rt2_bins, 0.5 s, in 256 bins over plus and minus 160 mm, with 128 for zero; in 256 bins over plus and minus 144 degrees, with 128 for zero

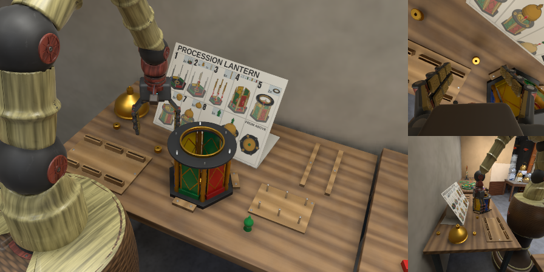R 517 120 102, -1 -1 -100, 64 -76 0, 109. Base. Camera -234 -559 929, 64 42 -65, 58 -81 4

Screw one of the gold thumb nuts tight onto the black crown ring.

0 127 128 97 128 128 128 165 128 128 128
